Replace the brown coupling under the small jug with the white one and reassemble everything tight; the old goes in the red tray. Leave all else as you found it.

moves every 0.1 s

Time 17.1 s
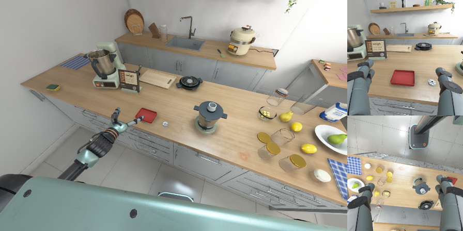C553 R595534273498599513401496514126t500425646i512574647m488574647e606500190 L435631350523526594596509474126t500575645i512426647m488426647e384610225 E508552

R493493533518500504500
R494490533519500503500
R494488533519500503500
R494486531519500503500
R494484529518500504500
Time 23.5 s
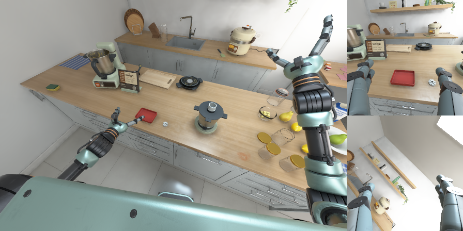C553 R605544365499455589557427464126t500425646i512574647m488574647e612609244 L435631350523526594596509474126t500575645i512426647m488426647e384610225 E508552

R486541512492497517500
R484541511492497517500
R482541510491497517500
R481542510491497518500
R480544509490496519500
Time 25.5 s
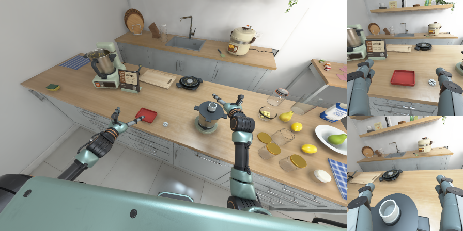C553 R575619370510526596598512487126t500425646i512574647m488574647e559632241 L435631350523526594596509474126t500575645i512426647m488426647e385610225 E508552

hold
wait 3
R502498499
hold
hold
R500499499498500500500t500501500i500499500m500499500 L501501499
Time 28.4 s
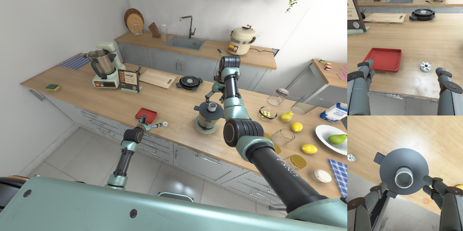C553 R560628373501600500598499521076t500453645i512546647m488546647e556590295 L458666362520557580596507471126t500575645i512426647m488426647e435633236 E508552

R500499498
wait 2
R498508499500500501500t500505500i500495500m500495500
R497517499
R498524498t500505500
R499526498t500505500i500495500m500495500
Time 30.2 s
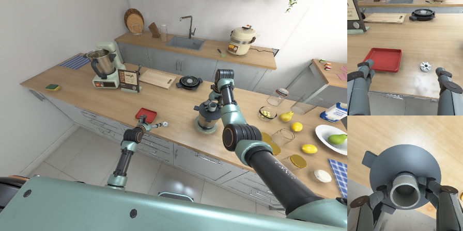C553 R559643373500600500598500521049t500466645i512532647m488532647e556594293 L458666362520557580596507471126t500575645i512426647m488426647e435633236 E508552

Rt500540482i500468489m500469489
R500497499
R500490499t500539483
R500482499
R500476499
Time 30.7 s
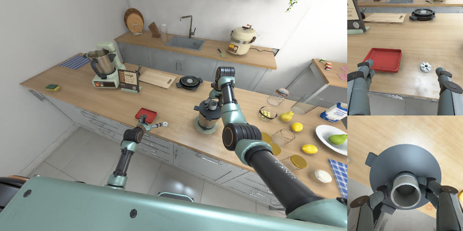C553 R559639373500600500598500521048t500467645i512532647m488532646e556594293 L458666362520557580596507471126t500575645i512426647m488426647e435633236 E508552

R500482496
R500489497
hold
hold
hold
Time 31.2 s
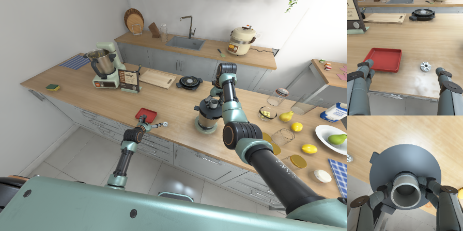C553 R559636373500600500598500521048t500467645i512532647m488532646e556593294 L458666362520557580596507471126t500575645i512426647m488426647e435633236 E508552

R517498494
R535498488
R548499484
R553499483
R555498483
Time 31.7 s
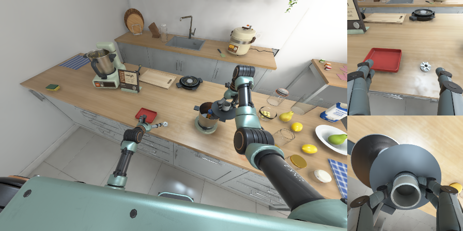C553 R580636367500600500598500521048t500467645i512532647m488532646e567597291 L458666362520557580595507471126t500575645i512426647m488426647e435633236 E508552

R555498484
R555499483
R553501482
R549509480
R543519479
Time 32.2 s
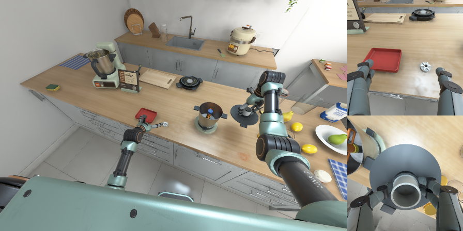C553 R609639358500600500598500521048t500467645i512532647m488532646e585599284 L458666362520557580595507471126t500575645i512426647m488426647e435633236 E508552

R529533478
R513544479
R499549480
R492551481
R489552482
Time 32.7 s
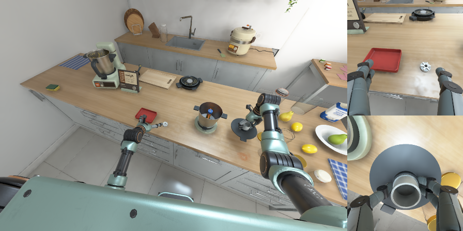C553 R613664347500600500598500521048t500467645i512532647m488532646e589609273 L458666362520557580596507471126t500575645i512426647m488426647e435633236 E508552

R489550484
R492546487
R496538492
R498525497
R498512499
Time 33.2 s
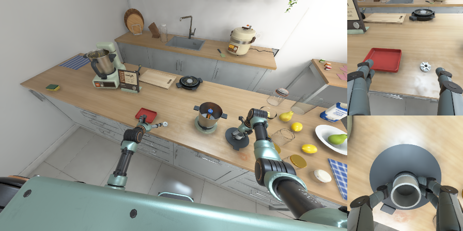C553 R610685343500600500598500521048t500467645i512532647m488532646e585614268 L458666362520557580596507471126t500575645i512426647m488426647e435633237 E508552

R499504499
hold
hold
hold
R500500499499499501500t500530489i500475493m500476493
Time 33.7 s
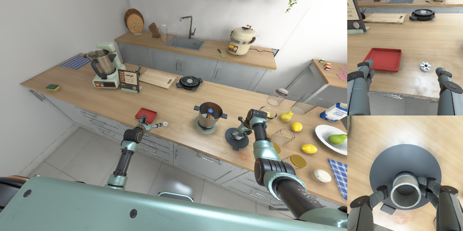C553 R610685344500600500598500521048t500467645i512532646m488532646e585614269 L458666362520557580596507471126t500575645i512426647m488426647e435633237 E508552

R500500499499498501500t500511498i500491499m500491499
Rt500499500i500501500m500501500
Rt500498500i500502500m500502500
R499500498t500497500i500503500m500503500
R499498498t500497500i500504500m500504500
R499486498500501500500t500489500i500512500m500513500
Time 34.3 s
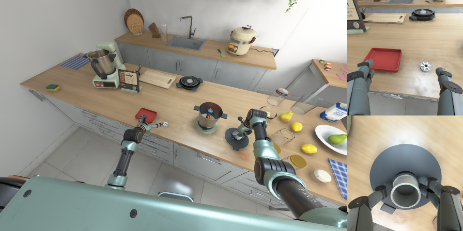C553 R610685344500600500597500522055t500463645i512535647m488535647e585614269 L458666362520557580596507471126t500575645i512426647m488426647e435633237 E508552

R500472499500502500500t500491500i500513500
R499458501500504500500i500508500m500508500
R497451504500508500500
R493449510500516500500i500499500
R491451516500524500500
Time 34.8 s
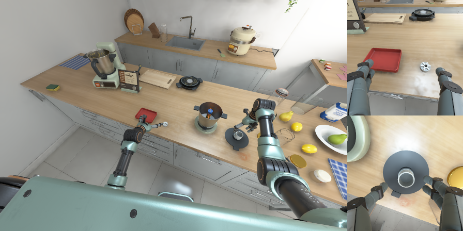C553 R609664346500600500600500508074t500454645i512546647m488545647e587613270 L458666362520557580596507471126t500575645i512426647m488426647e435633237 E508552

R489452519500528500500
R487453520500529500500
R479459520500531500500
R470468520500532500500
R459480520500532500500
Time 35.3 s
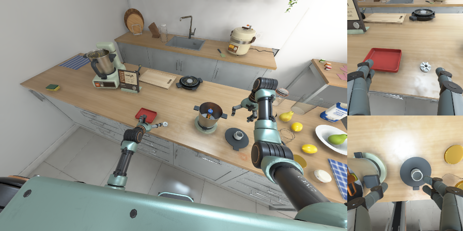C553 R599643357500600500589500455074t500454645i512545647m488545647e581604281 L458666362520557580596507471126t500575645i512426647m488426647e435633236 E508552

R452491519500531500500
R450498518500530500500
R452499517500528500500
R451499517500528500500
R452499517500529500500
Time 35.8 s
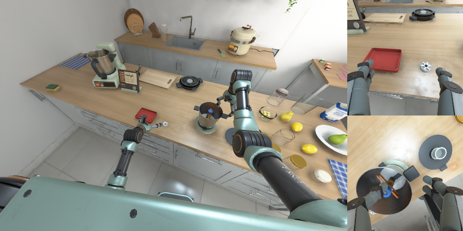C553 R574641367500600500552500415074t500454645i512545647m488545647e564599290 L458666362520557580596507471126t500575645i512426647m488426647e435633236 E508552

R458499514501525500500
R465499511501521500500
R480499506500512500500
R494498501500504500500
hold
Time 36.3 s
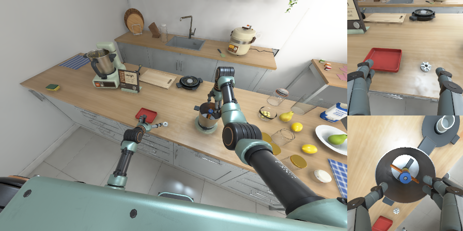C553 R559640373501600500525500403074t500454645i512545647m488545647e556593294 L458666362520557580596507471126t500575645i512426647m488426647e436633236 E508552

hold
hold
hold
hold
R501509499t500509500i500492500m500492500
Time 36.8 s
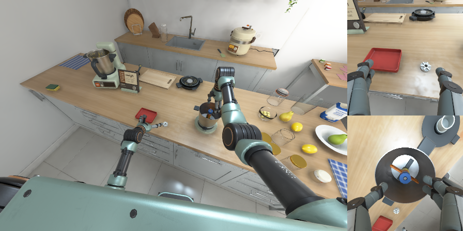C553 R559640373500600500525500403074t500454645i512545647m488545647e556593294 L458666362520557580596507471126t500575645i512426647m488426647e435633236 E508552

R501519499501500501500t500512500i500488500m500488500
R501523499t500512500i500488500m500488500
R501521498t500512500i500488500m500488500
R500511499500500500500t500504500i500497500m500497500
Rt500517496i500487497m500487497
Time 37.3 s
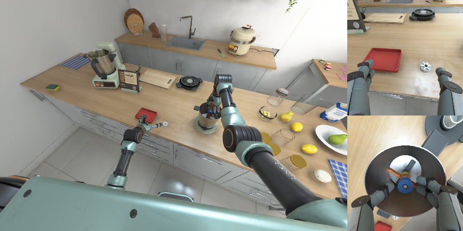C553 R560651373499600500525500403044t500469645i512531647m488531647e556595293 L458666362520557580596507471126t500575645i512426647m488426647e435633236 E508552

Rt500501500i500499500m500499500
R500499498t500514496i500488497m500488497
Rt500499502i500499501m500499501
R500499498500501500500t500502502i500497501m500497501
R500498498500502500500t500495502i500498502m500498502
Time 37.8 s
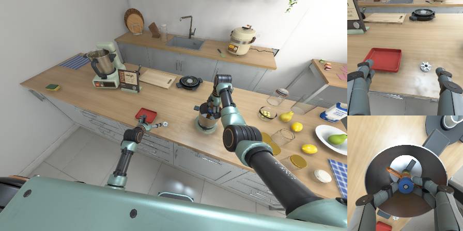C553 R560651373500600500524500403030t500477645i512524646m488524646e557595293 L458666362520557580596507471126t500575645i512426647m488426647e435633236 E508552

hold
R500499498i500495500m500495500
Ri500494500m500494500
Ri500494500m500494500
Ri500499500m500499500
R500499499500496500500t500510497i500493497m500493497
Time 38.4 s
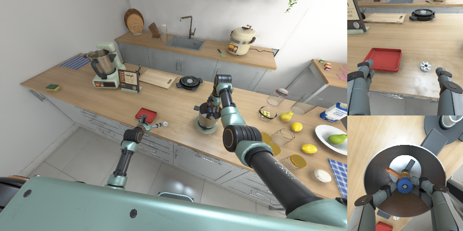C553 R560651373500600500524500403028t500473645i512518647m488519647e556595293 L458666362520557580596507471126t500575645i512426647m488426647e435633237 E508552

R500499499500477500500t500523492i500484493m500483493
R501499499501457500500t500534484i500474488m500474488
R501498499501447500500t500534481i500472486m500472486
R501498499500444500500t500534481i500471486m500470486
R501498499500445500500
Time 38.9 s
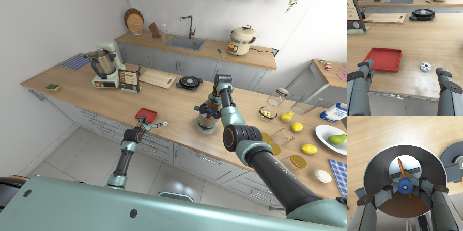C553 R560651373500600499588500452020t500479644i512516646m488517646e557595293 L458666362520557580596507471126t500575645i512426647m488426647e435633236 E508552

R501498499500444500500
R501498499501444500500
R501498499501444501500
R501498500500443501500
R500498500500444500500
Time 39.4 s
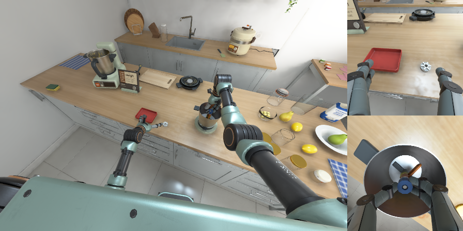C553 R560651373500600499586501551020t500479644i512515646m488517646e557594294 L458666362520557580596507471126t500575645i512426647m488426647e435633237 E508552

R500498500500443500500
R500498500500444500500
R500498500500444501500
R500498499500445501500
R500498499501444500500
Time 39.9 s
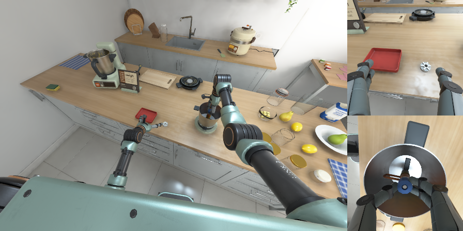C553 R560651373500600499501501600020t500479644i512515646m488517646e557593294 L458666362520557580596507471126t500575645i512426647m488426647e435633237 E508552

R500498499501443500500
R500498499500445500500
R500498499500443500500
R500498499500443500500
R500498499500444500500
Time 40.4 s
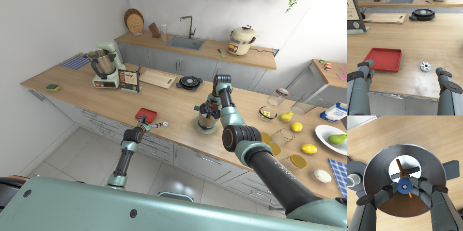C553 R559651373501600500415500553020t500479644i512515646m488517646e556595293 L458666362520557580596507471126t500575645i512426647m488426647e435633237 E508552

R500498499500443500500
R500498499500443500500
R500498499500443500500
R500498499500443500500
R500498499500444500500
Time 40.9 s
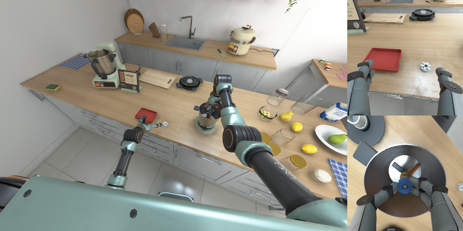C553 R559651373500600500412500453020t500479644i512516646m488517646e556595293 L458666362520557580596507471126t500575645i512426647m488426647e435633237 E508552

R500498499501444500500
R500498499501444500500
R500498499501447499500
R500498499500467499500
R500498499500488500500
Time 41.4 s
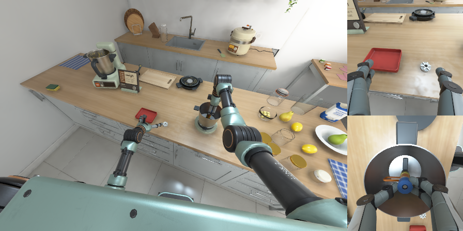C553 R560650373500600500472500404020t500479644i512516646m488517646e556595293 L458666362520557580596507471126t500575645i512426647m488426647e435633236 E508552

hold
hold
R500498499501499500500t500526488i500479491m500477490
R500498499501498500500t500509497i500492498m500492498
Rt500499500i500501500m500501500
